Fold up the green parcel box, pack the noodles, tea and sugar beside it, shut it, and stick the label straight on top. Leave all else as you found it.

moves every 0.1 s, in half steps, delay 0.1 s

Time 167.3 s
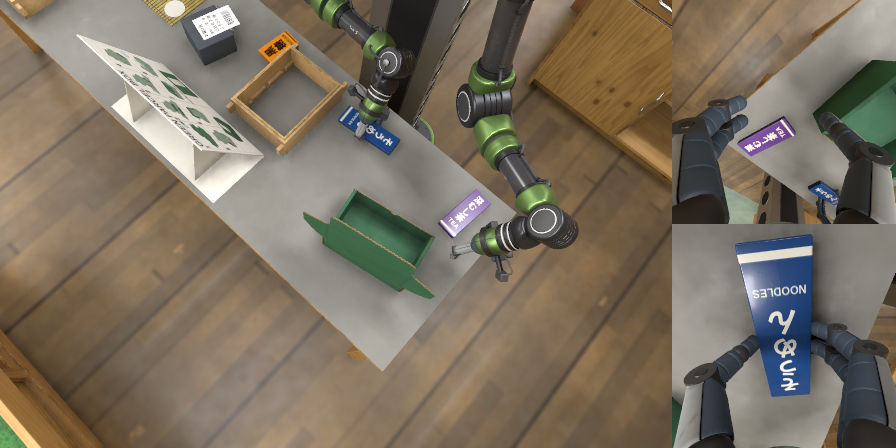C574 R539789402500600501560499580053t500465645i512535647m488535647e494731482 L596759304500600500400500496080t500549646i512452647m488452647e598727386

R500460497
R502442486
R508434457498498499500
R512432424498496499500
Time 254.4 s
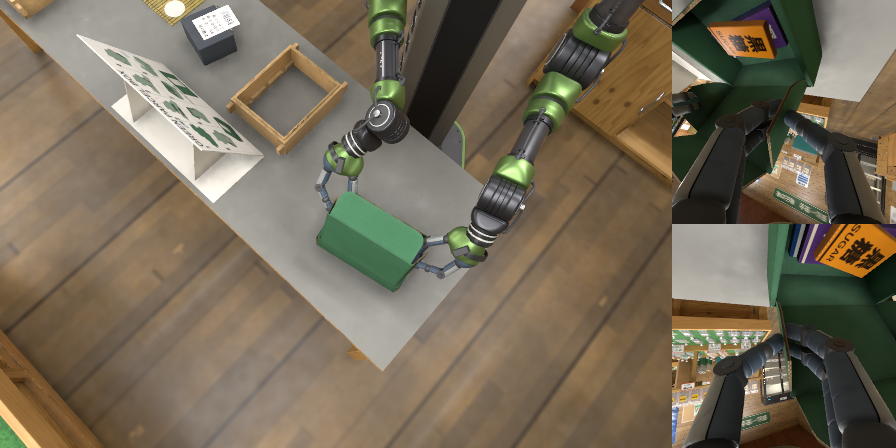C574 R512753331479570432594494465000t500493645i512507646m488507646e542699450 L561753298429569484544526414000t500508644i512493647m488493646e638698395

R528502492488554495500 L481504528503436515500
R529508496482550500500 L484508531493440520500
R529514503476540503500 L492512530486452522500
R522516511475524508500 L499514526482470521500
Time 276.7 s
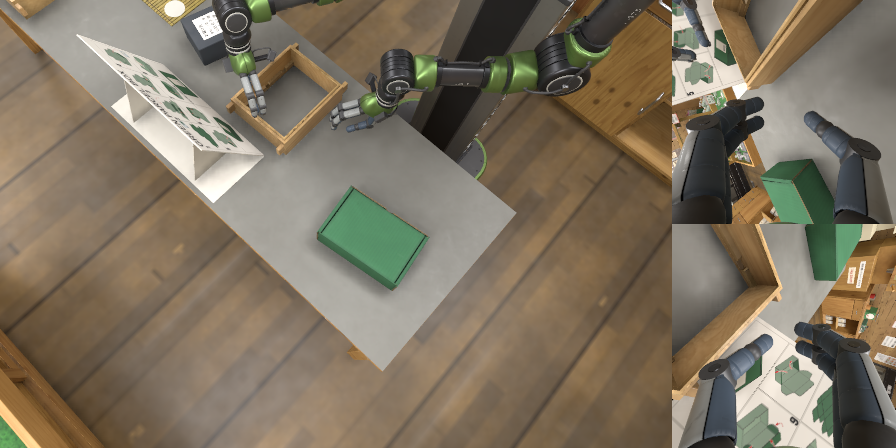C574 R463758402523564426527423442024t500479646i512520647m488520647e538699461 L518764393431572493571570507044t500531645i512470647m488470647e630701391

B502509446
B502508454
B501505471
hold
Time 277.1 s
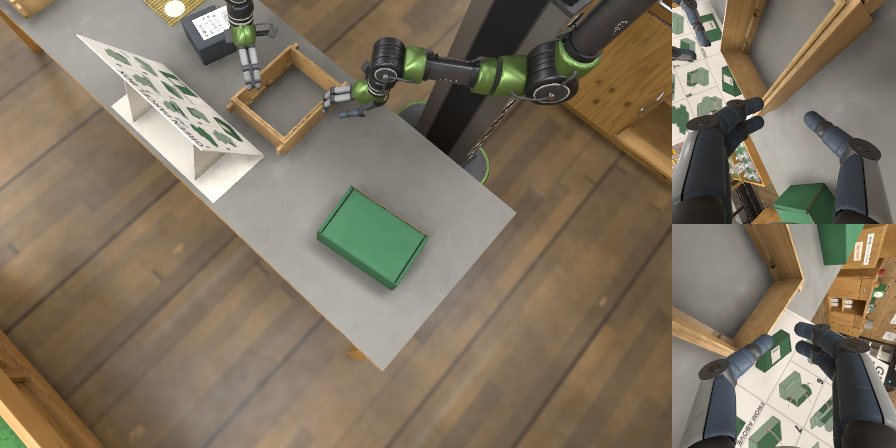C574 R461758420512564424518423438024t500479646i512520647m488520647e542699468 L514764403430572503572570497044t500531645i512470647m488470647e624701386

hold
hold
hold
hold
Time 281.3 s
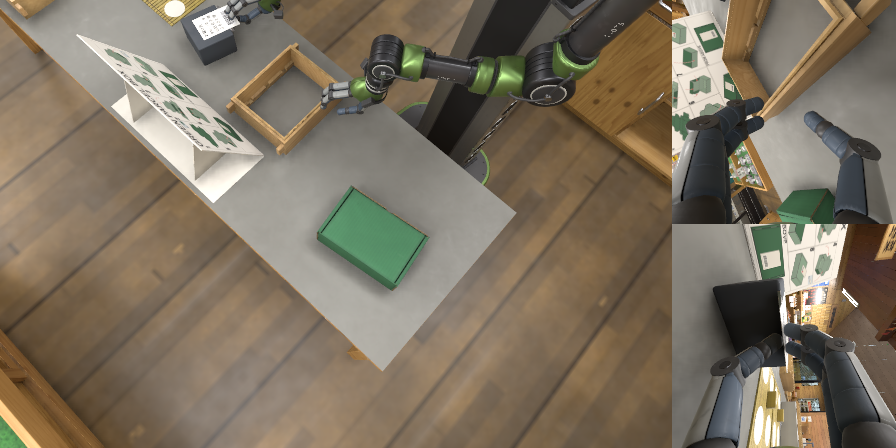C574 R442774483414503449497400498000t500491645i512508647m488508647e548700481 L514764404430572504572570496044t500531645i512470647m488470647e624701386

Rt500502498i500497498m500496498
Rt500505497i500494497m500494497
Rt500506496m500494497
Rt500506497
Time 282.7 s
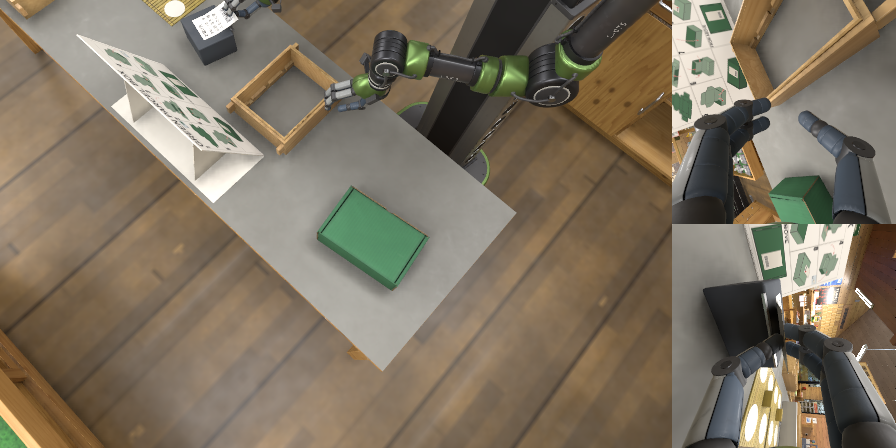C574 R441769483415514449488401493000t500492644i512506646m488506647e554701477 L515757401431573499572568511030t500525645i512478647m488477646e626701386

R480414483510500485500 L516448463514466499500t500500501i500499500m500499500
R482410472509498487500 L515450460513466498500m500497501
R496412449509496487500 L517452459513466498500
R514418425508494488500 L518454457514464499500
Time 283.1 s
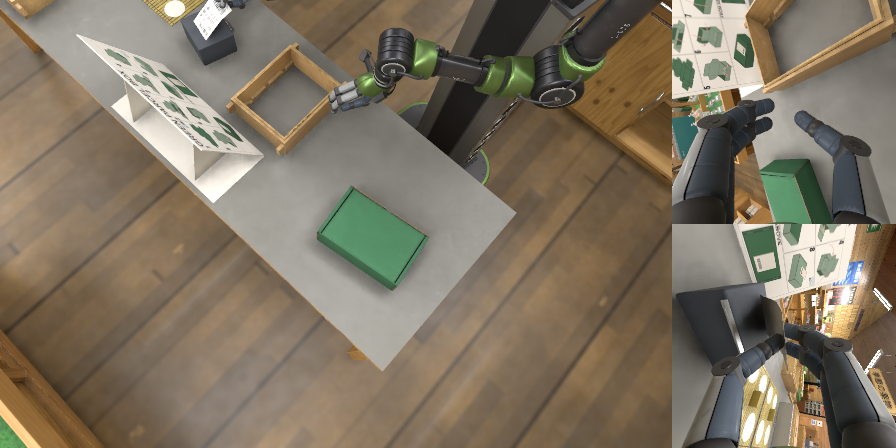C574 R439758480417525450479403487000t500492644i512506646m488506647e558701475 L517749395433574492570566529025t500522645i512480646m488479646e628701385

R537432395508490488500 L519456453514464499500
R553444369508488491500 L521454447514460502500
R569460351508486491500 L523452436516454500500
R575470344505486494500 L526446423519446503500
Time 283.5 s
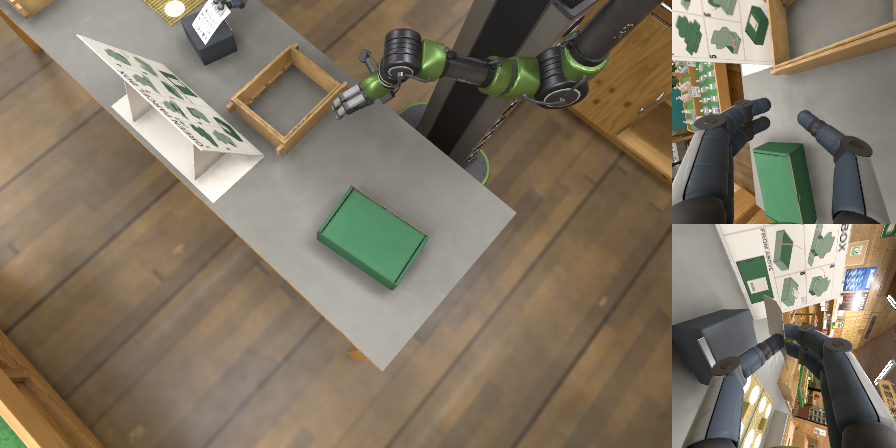C574 R443746463422534448472406481000t500492644i512506646m488506647e568701472 L520741387436575484561562549029t500524646i512477646m488477647e631701385

R581480340502486494500 L532444404524436502500
R584484340500486497500 L538442385530424505500
R588490341498486499500 L542444365538412508500
R591492344497486500500 L543450350545404512500
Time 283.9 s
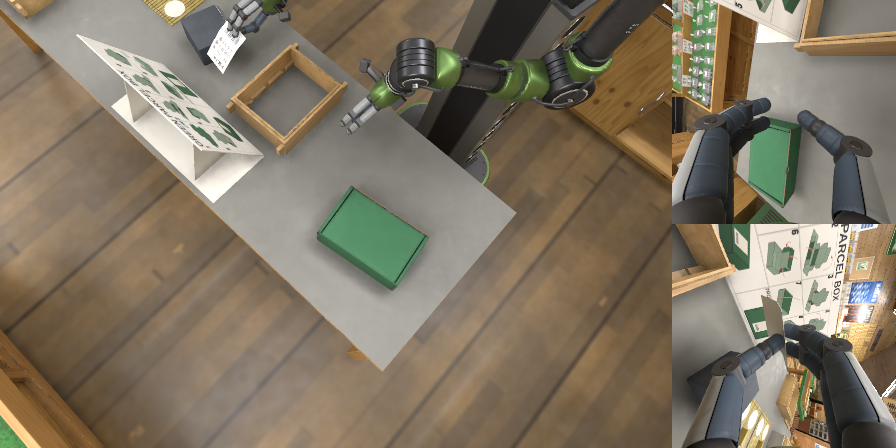C574 R453743442426537444471407478000t500492644i512506646m488506647e576701473 L524734374442577475543556571029t500524646i512477646m488477647e632701385

R595494345499488502500 L542464336554398514500
R600494349497488503500 L540480329562398516500
R604496350496488505500 L537502327574400515500
R608496355495488503500 L536522325582406515500
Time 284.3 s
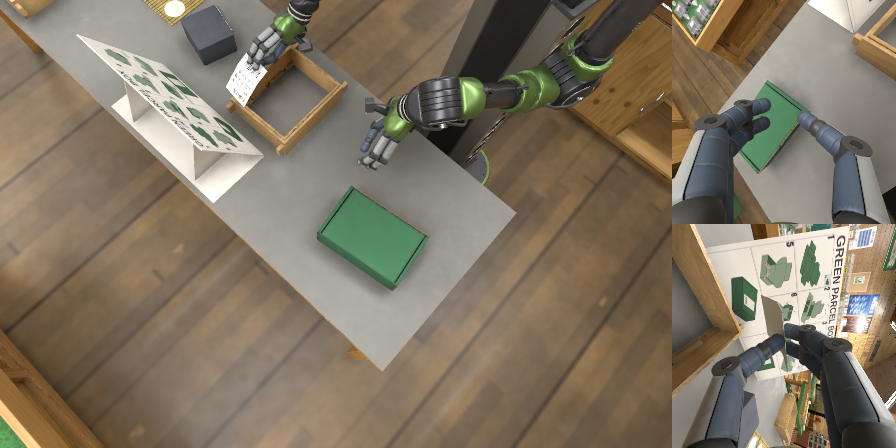C574 R467742417429537440472407476000t500492644i512506646m488506647e582700479 L530728350452582469497534594029t500524646i512477646m488477647e633701385

R612496356495488503500 L536544331587416511500
R615496359495488503500 L539564337591426507500
R618498361495488506500 L548586351592438503500
R620498363495488506500 L556600366592448500500
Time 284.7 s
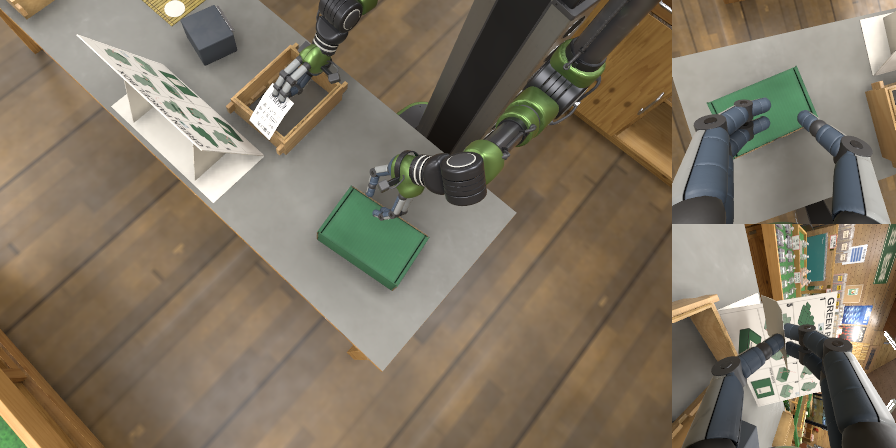C574 R486742392432534434476406477000t500492644i512506646m488506647e578699488 L536735321458590491448484584029t500524646i512477646m488477647e623700374

R624500364495488506500 L561604392582460496500
R625504365495488503500 L557596417570470494500
R626506368495488503500 L545572447549480495500
R626512371495488503500 L532546472529488496500
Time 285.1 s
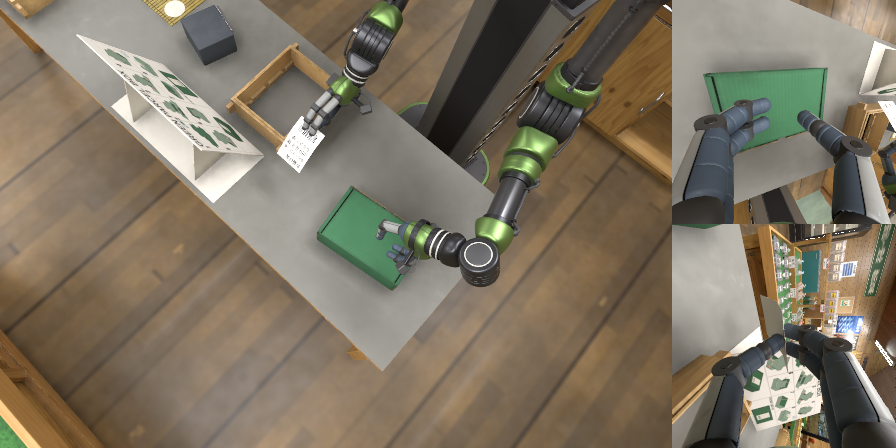C574 R502742374435530431480405477000t500492644i512506646m488506647e571700486 L544749306458589519433456560029t500524646i512477646m488477647e619697361

R625516372495488503500
R625520372495488503500 L508508499504498498500
R622528373495488503500 L503502503501500498500
R616534376496488502500
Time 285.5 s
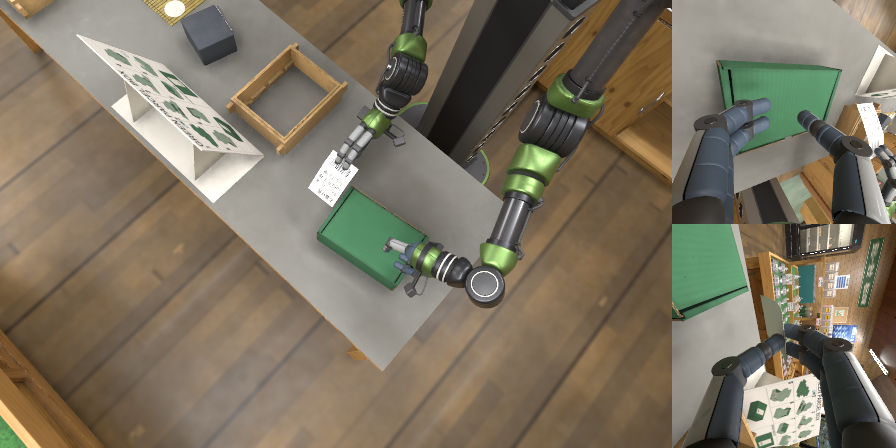C574 R523745351438527426483404479000t500492644i512506646m488506647e564701471 L548755302458586529429450550029t500524646i512477646m488477647e618695354

R604538384496488502500
R590538395497488500500
R569534419
R549526442500492500500
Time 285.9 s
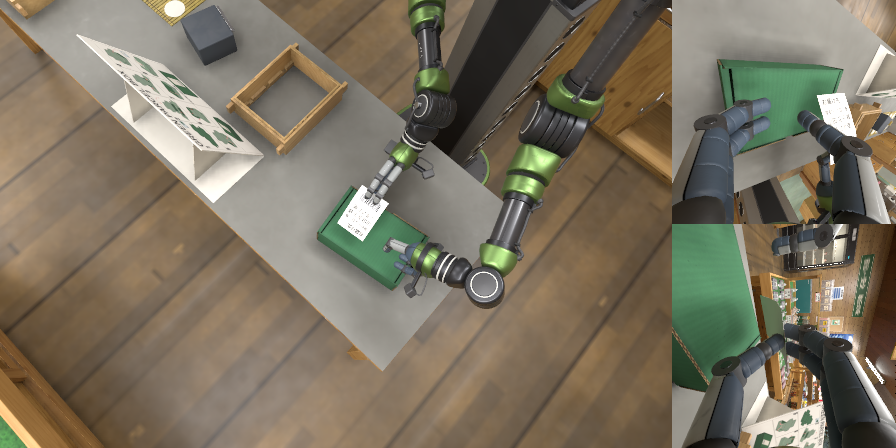C574 R538750334442524422486403480000t500492644i512506646m488506647e565700458 L548755302459586529429450550029t500524646i512477646m488477647e618695354

R530516468
R514508486
hold
Rt500504499m500494497
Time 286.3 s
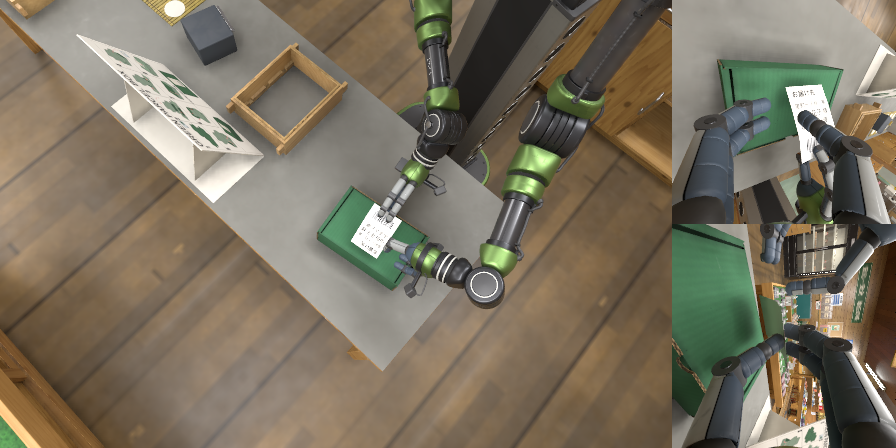C574 R544754326444524421486403480000t500492644i512506646m488506647e566699450 L548755302459586529429450550029t500524646i512477646m488477647e618695354

hold
hold
hold
hold
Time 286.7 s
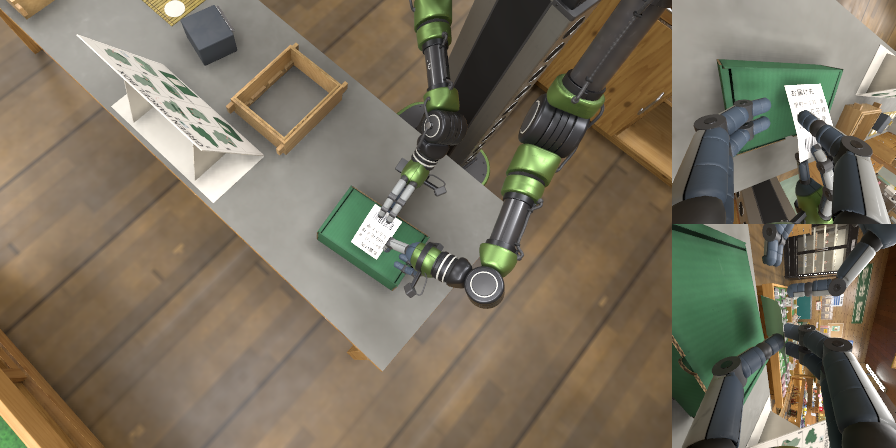C574 R544754326444524420486403480000t500492645i512506646m488505646e566699450 L548755302459586529429450550029t500524646i512477646m488477647e618695354

R499498504 L499498504
R498498506 L498498506
hold
hold
hold
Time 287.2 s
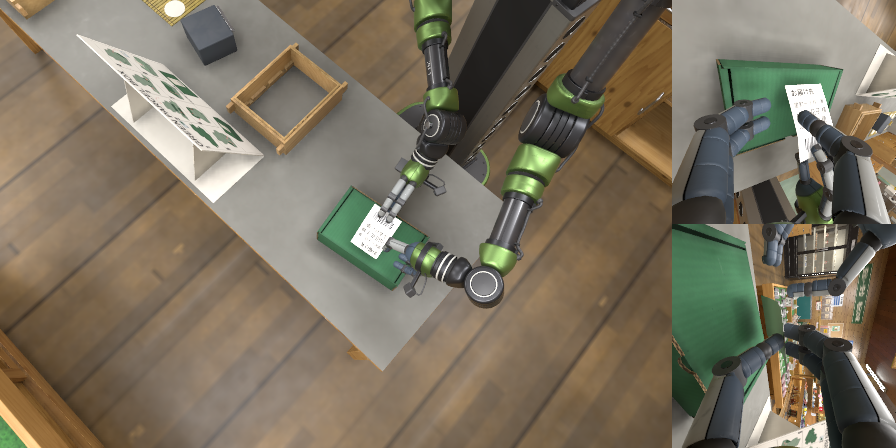C574 R544754327445524420486403480000t500492645i512506646m488505646e566699450 L547755303459586529429450550029t500524646i512477646m488477647e618695354

hold
R500506503
R499516504
R499530504501500498500 L498498506
R498542506507498495500 L491502511
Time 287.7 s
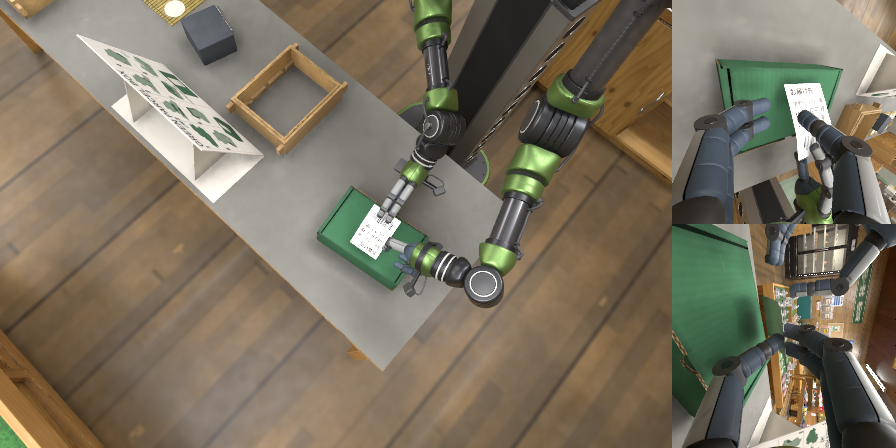C574 R544755327445524420486403480000t500492645i512506646m488505646e566699450 L547755303459586529429450550029t500524646i512477646m488477647e618695354

R499548507518498489500 L476510525
R501546508530498481500 L459520542
R502540510543500471500 L442528559
R505536510551500465500 L430536569
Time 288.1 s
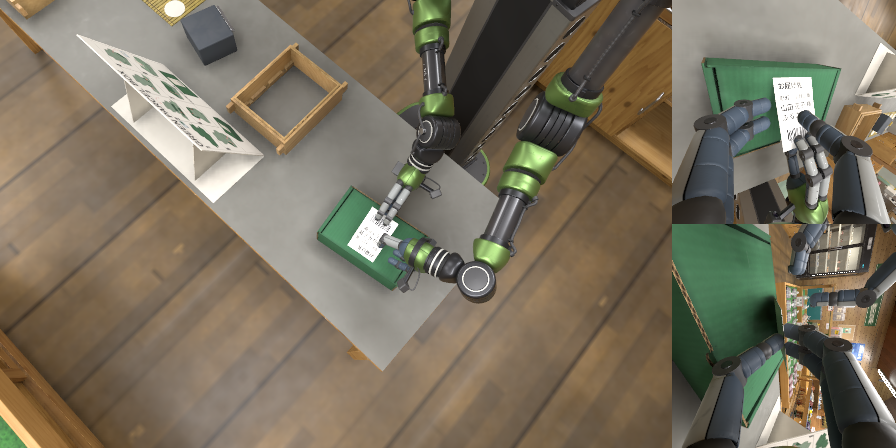C574 R543763328447539424479408468000t500492645i512506646m488505646e566698446 L542758307459586529429450550029t500524646i512477646m488477647e617696356

R505526507550500463500 L432538568
R505520504543500468500 L444540557
R503510503529500478500 L463538540
L479534524
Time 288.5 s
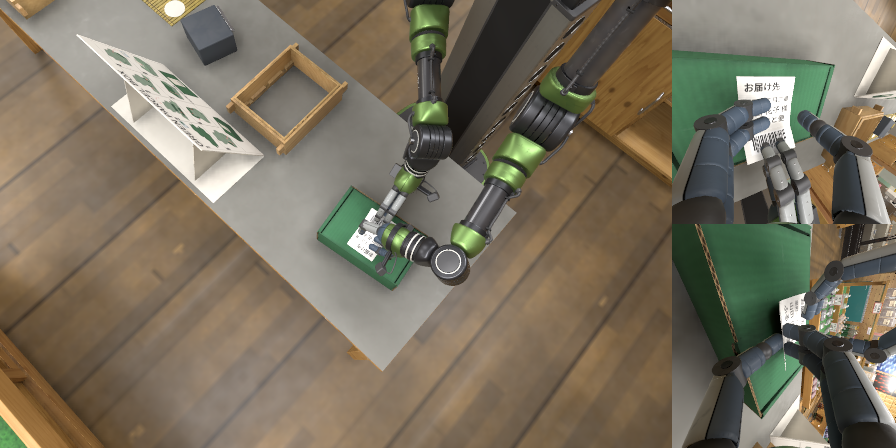C574 R544768328455562435465421449000t500492645i512506646m488505646e564696440 L533763316459587529429450550029t500524646i512477646m488477647e615696359

L491532513
L498528506
L500522503
L500520503
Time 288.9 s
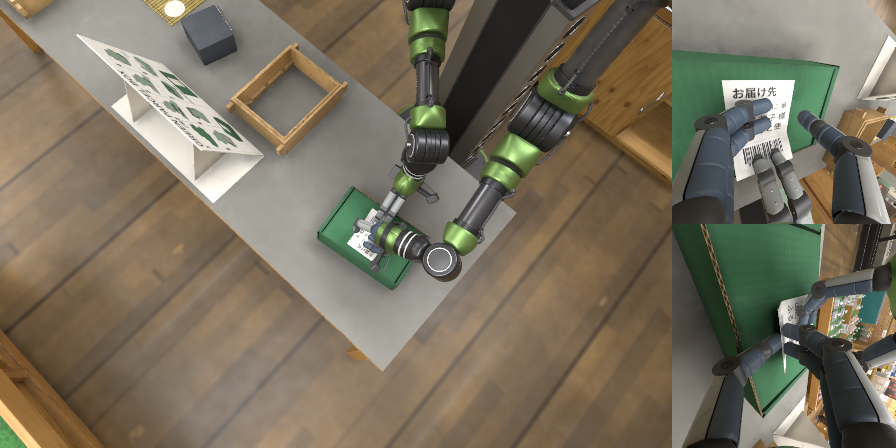C574 R544768328458567439462425445000t500492645i512506646m488505646e564694436 L532768317459586529429450550028t500524646i512479646m488479646e613696358

hold
Li500495502m500494502
Li500493503m500492503
Rt500506497i500494497m500495498 Li500491504m500491504
Li500490504m500489504
Li500489504m500488504
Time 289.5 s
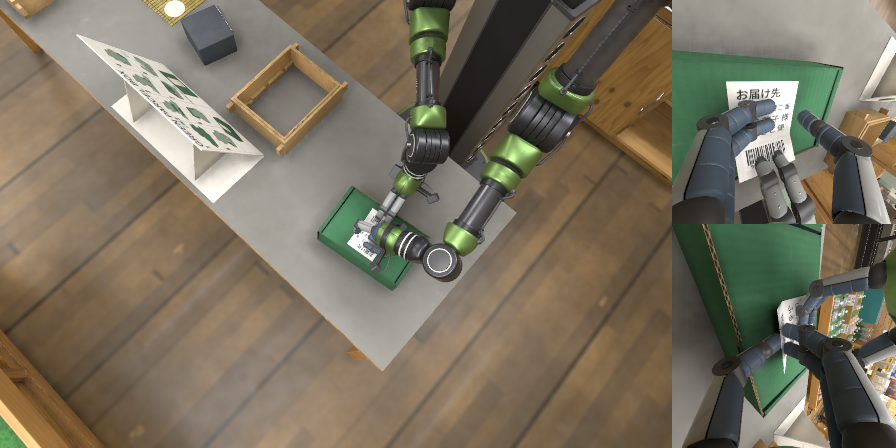C574 R544768329458567439462425445000t500492645i512506646m488505646e563694436 L532768317459587528429450550025t500524646i512482645m488482645e613695357

Li500488504m500487504
Li500487504m500486504
Rt500505498i500496498m500497498 Li500486504m500485505
Rt500502500i500499500m500499500 Li500485504m500484505
Rt500499500i500501500m500501500 Li500484504m500484504
R499496502t500498500i500502500m500502500 Li500484504m500483504
Rt500496500i500503500m500503500 Li500484504m500482504
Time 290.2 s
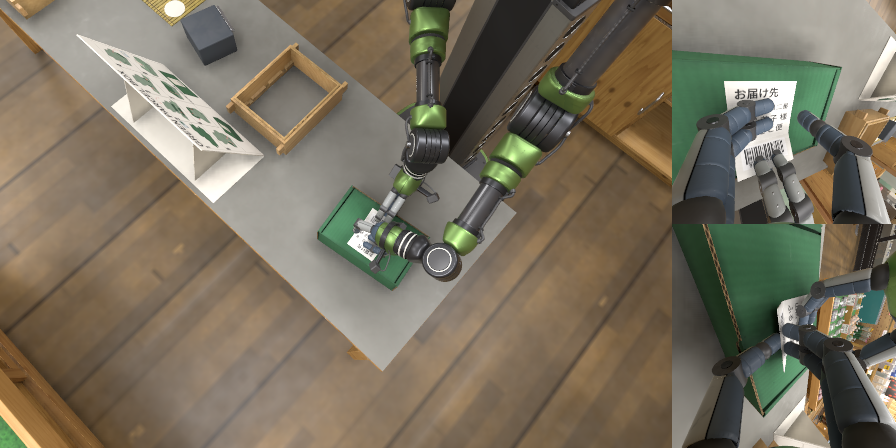C574 R544768329458567439462425445000t500490646i512507646m488506646e563694436 L532768317459587528429450550026t500524646i512481646m488481646e613695357

Rt500496500i500505500m500505500 Li500483504m500482504
Rt500491499i500509500m500509500 Li500482504m500481504
Rt500491499m500508500 Lm500481504
Rt500492499 Li500481504m500480504
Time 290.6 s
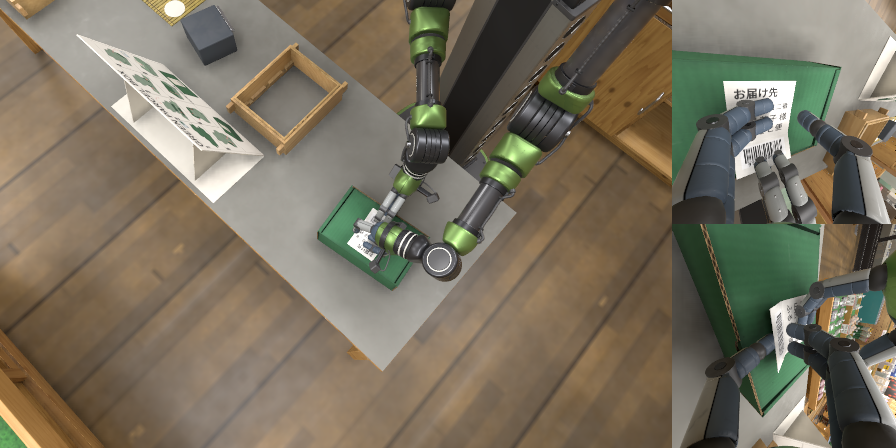C574 R544768328458566438462425445015t500481645i512514646m488514646e563694436 L532768317459587528429450550027t500524646i512480646m488480646e613695357

R500500503
Li500480504m500479504
R500500503i500501500m500501500 Lm500478504
R499498502 Li500479503
R500496500t500498501 Lm500478504
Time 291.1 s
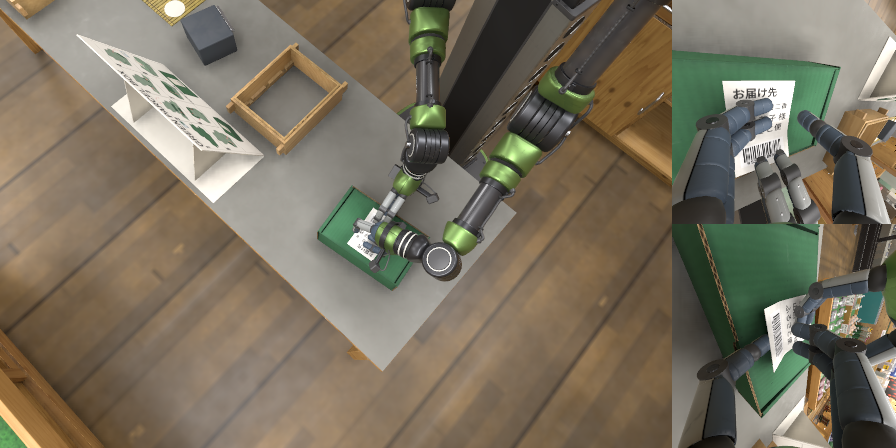C574 R544768328458566438462425445020t500479644i512517646m488517646e563694436 L532768317459587528429450550028t500524646i512479646m488479646e613695357

R498494499 Li500479503m500477504
R497494497t500499501 Li500479503
R495494496t500500501 Li500479503
R497494497t500501500 Li500479503m500477503
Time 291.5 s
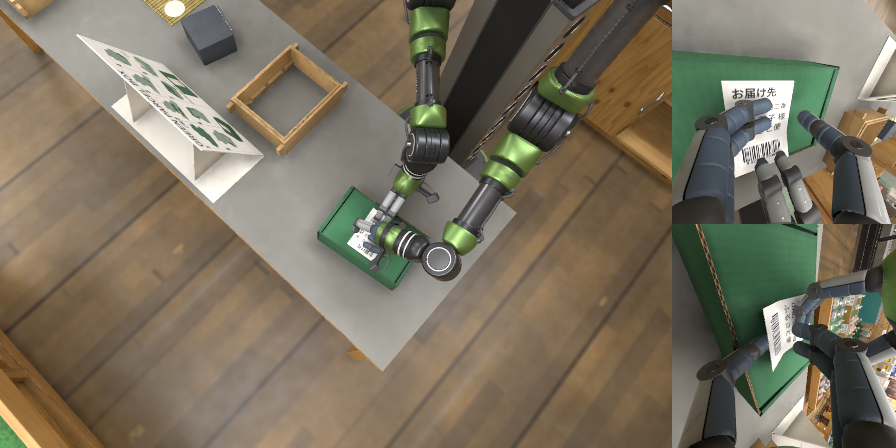C574 R544767328458566438462425445022t500478646i512517646m488517646e563694436 L531768317459587528429450550028t500524646i512478646m488479646e613695357

R502496501t500502500 Li500478503
R506498508t500502500 Lm500476503
R511498515t500502500
R514498520t500502500
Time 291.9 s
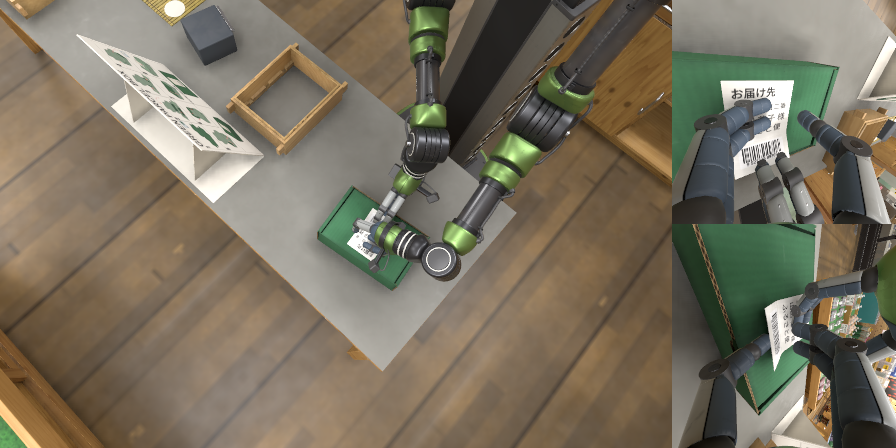C574 R544766328457566438462425446021t500479646i512517646m488517646e563694436 L531767317459587529429450550029t500524646i512478646m488478646e613695357

R519496527t500503499 Li500478503
R524494534 Lm500476504
R529494540 Lm500475504
R530490542t500503498
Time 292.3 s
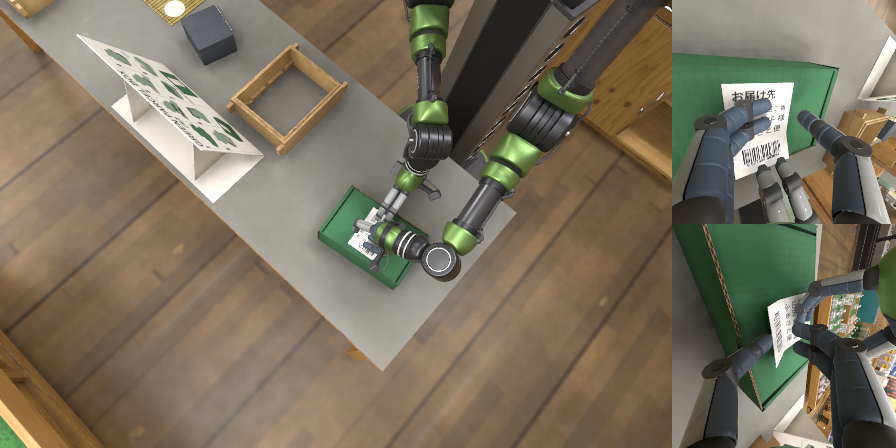C574 R545766330457566438463425446020t500480647i512517646m488517646e564695439 L531768317459587529429450550029t500524646i512478646m488478646e613695358

R529490543 L502520504i500477503
R521490531 Lm500475503
R508498515
Rt500499500 Li500478503
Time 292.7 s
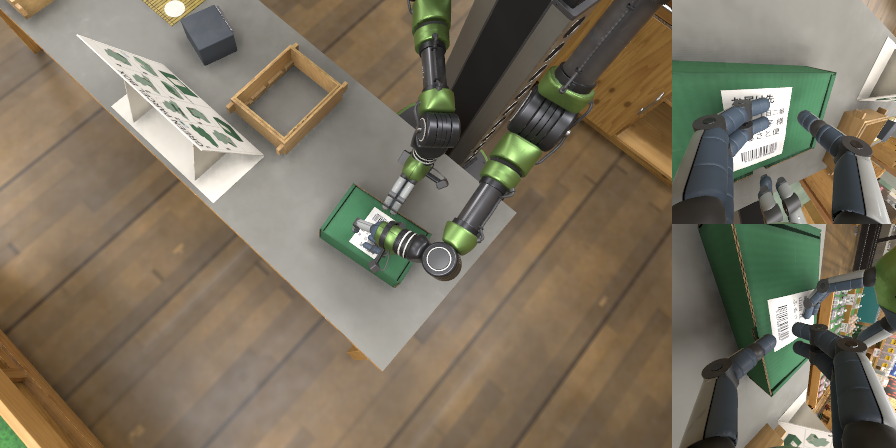C574 R550765337458566438462425445017t500483645i512517646m488517646e565697445 L531767317459587528429450550031t500524646i512476646m488476647e612695357

Li500479503
Lm500477503
hold
hold
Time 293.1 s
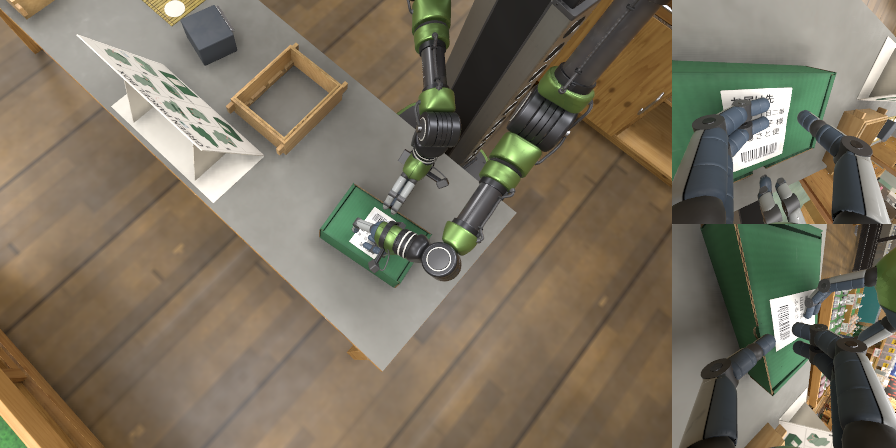C574 R550765337458566438462425445018t500482645i512517646m488517646e565698445 L531767317459587528429450550031t500524646i512476646m488476647e613695357

hold
Li500480504
R498502496
Lm500478504
R500502494
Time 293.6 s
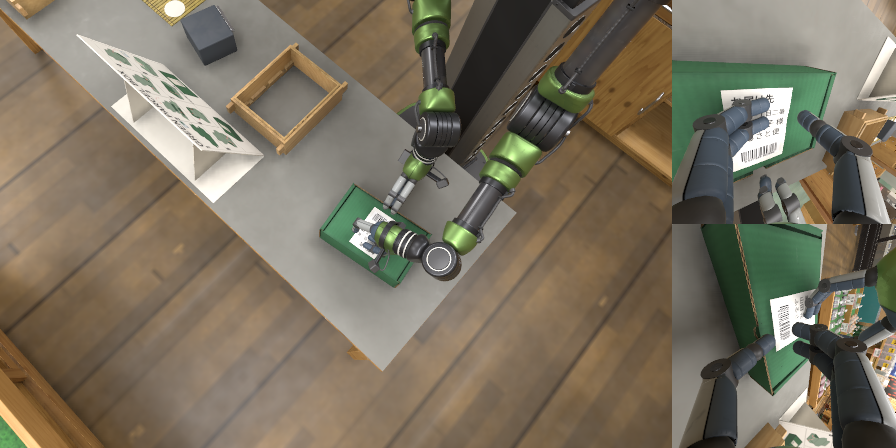C574 R550765336458566438462425445018t500482645i512517646m488517646e565697445 L531767317459587528429450550030t500524646i512476647m488476647e613695357

R500502497 Lm500478503
hold
Li500480503
hold
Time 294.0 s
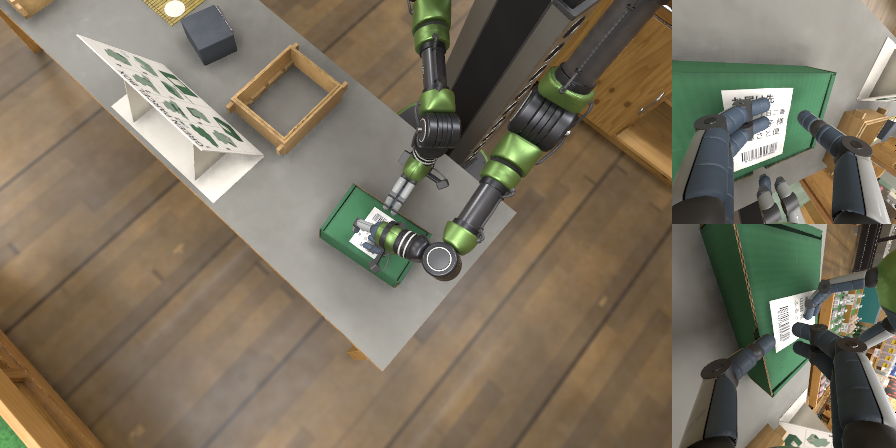C574 R550765336458566438462425445018t500482645i512517646m488517646e565697445 L531767317459587528429450550031t500524646i512477647m488477647e613695357

Lt500502500i500478503m500476503
R501496508 L503516505t500505500i500474502m500472502
R502492520 L503506505i500473502m500471501
R497484550 L506494505501500498500i500473501m500470501
R489476580 L509480508498500496500i500474501
R475470613 L521480518492500485500i500477500m500475500
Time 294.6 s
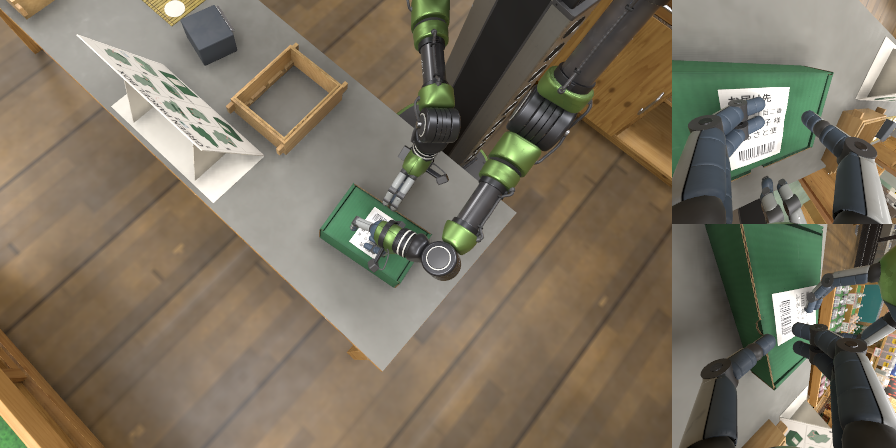C574 R549764340458567439462425445018t500482645i512517646m488517646e565698448 L531766317459587528429450550043t500529646i512469647m488468647e613696358

R464468635 L535486533482500474500i500483500m500481500
R459470631500500500500 L551500551471500457500i500492500m500490500
R462476612 L562512566461500443500i500501500m500499500
R474484577 L560520565459500444500i500516500m500516500
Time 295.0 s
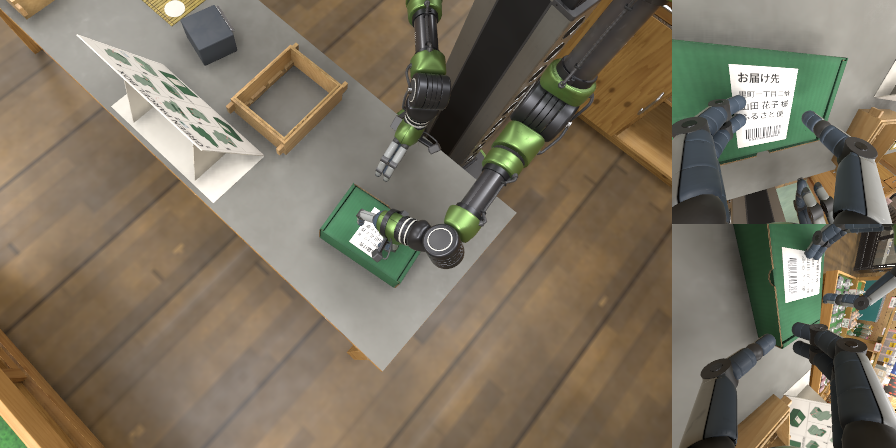C574 R544759361458567439462426445018t500482645i512517646m488517646e564702471 L538765323477596517422471555062t500529646i512451648m488449648e619699369

R484492544 L554526554463500450500i500519499m500521499
L537530534475498465500i500516499m500518499
L521532518i500509499
L510526506m500505499
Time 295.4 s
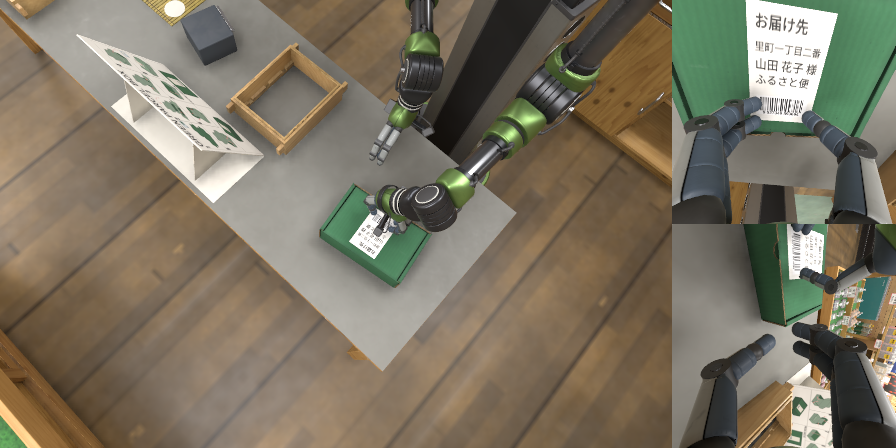C574 R542758366458567438462426445018t500482645i512517646m488517646e565701476 L545769329497600502418497557043t500529646i512469647m488469647e623701376

L505520504497500497500
L503508503
L500498500i500501501
L490488484
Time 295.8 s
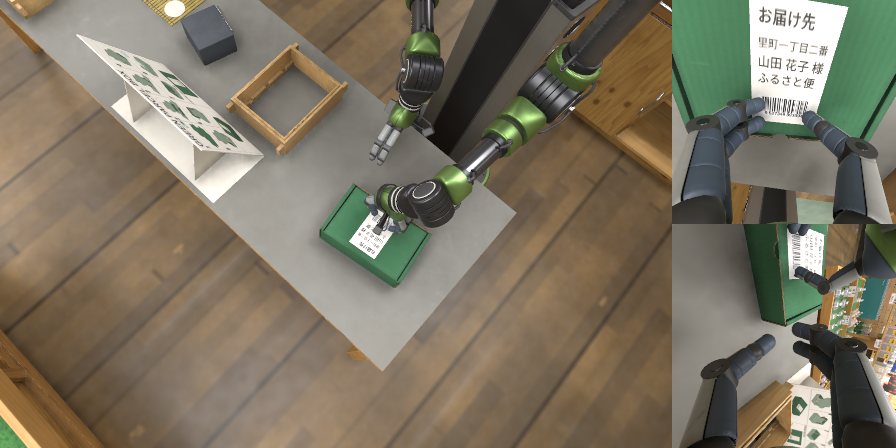C574 R542758366458567439462426445018t500482645i512517646m488517646e565701476 L545770329499600499418500557040t500529645i512471646m488472646e623701377

L476478464
L457478440i500501500
L447484423
L450500429
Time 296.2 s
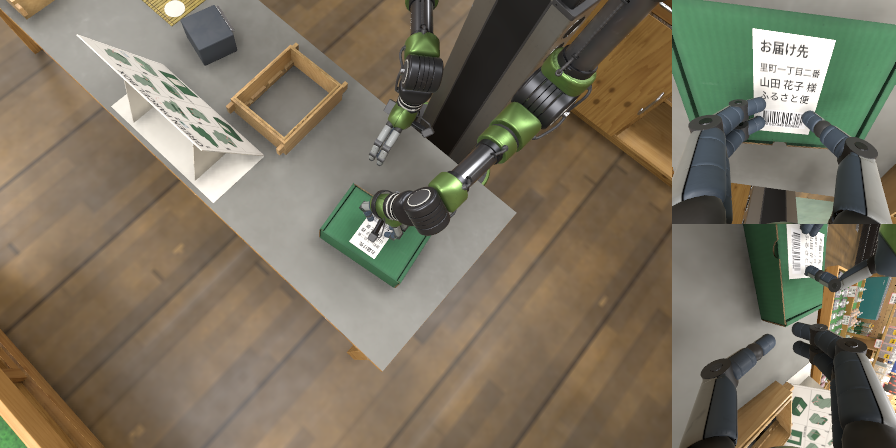C574 R541758366458567439462426445018t500482645i512517646m488517646e565701476 L541768324500600500418500557040t500529646i512472647m488472646e619700373

L460512442
L475520465
L486520483
L495512493
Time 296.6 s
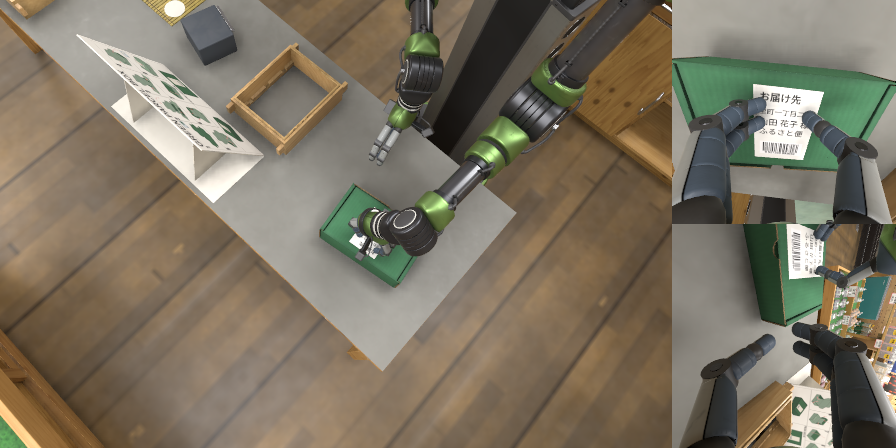C574 R541758366458567439462426445018t500482645i512517646m488517646e565701476 L535770315500600500418500557040t500529646i512473646m488472646e611697364

L500504500i500499500
L500490500t500501500i500498501
L500474500
L502464501
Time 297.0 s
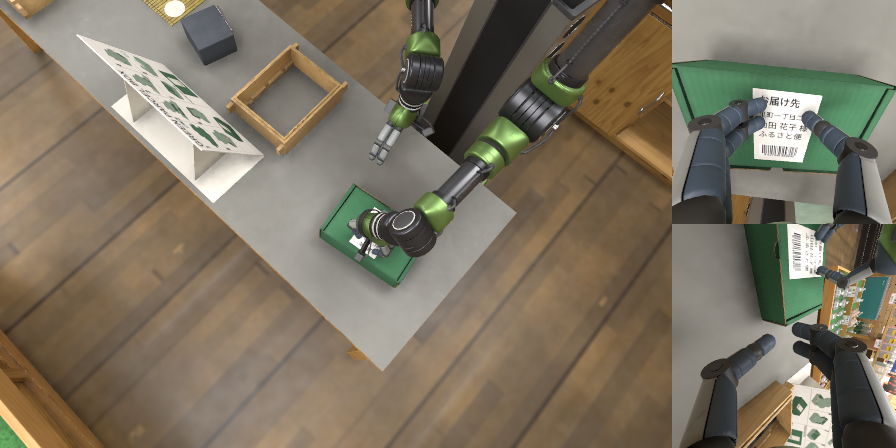C574 R542758366458567439462426445018t500482645i512517646m488517646e565701476 L534769314500600500418500557040t500529645i512472647m488472646e610696363

L503464503
Li500501500
hold
hold
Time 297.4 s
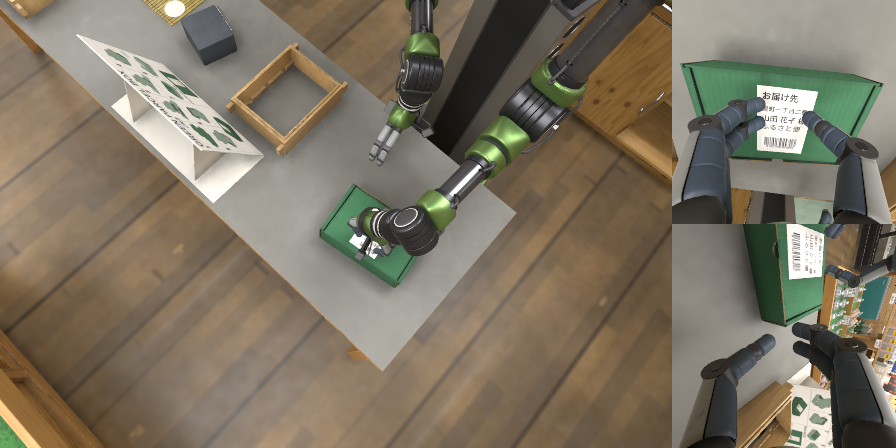C574 R542758366458567439462426445018t500482645i512517646m488517646e565701476 L535765314500600500418500557041t500529645i512472647m488472646e611697364

hold
L500498500
hold
hold
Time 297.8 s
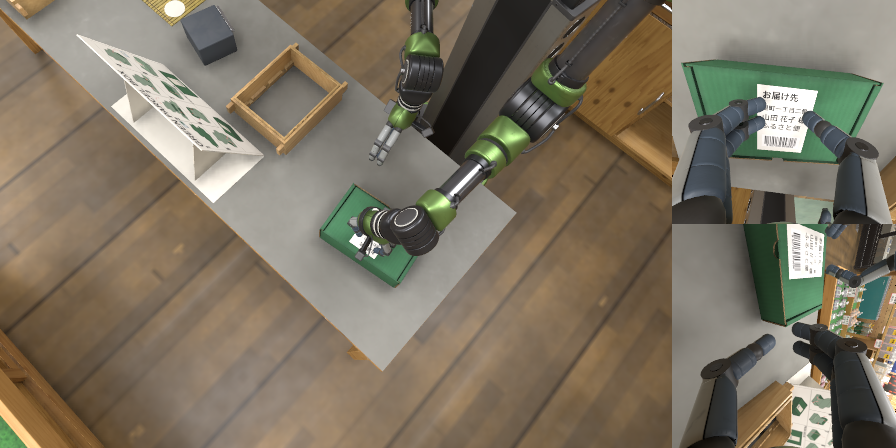C574 R541758366458567439462426445018t500482645i512517646m488517646e565701476 L535765314500600500418500557040t500529645i512472647m488472646e611697364

hold
R502498504
R503496505
hold
hold
